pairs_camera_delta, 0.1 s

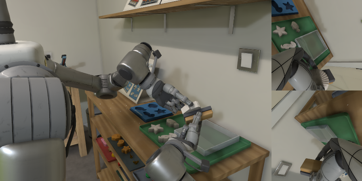R 204 90 641, 46 -78 42, 26 57 78, 19, tips 15 28 133, 16 78 135, 7 49 68, -11 46 60. L 177 53 659, 77 45 -44, -23 -45 -86, 31, tips 13 -18 134, 16 -82 135, 7 -49 67, -11 -46 60. Base. Camera 480, -4 -95 -31

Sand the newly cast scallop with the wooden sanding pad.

R: position x=+2 y=-2 z=+1 rotation rx=+0.0 ry=+0.0 rz=+0.2 grip=-15 thumb thumb_x=+11 thumb_y=+30 thumb_z=-10 index index_x=+5 index_y=-34 index_z=-12 middle middle_x=+0 middle_y=+0 middle_z=+1 ring ring_x=+0 ring_y=+0 ring_z=+0 | L: position x=+33 y=-7 z=-4 rotation rx=+0.2 ry=+0.1 rz=+0.3 grip=-15 thumb thumb_x=+8 thumb_y=-34 thumb_z=-9 index index_x=+4 index_y=+34 index_z=-11 middle middle_x=+0 middle_y=+1 middle_z=+0 ring ring_x=+0 ring_y=+1 ring_z=+1 | base forward=+0 left=+0 turn_left=+0.0
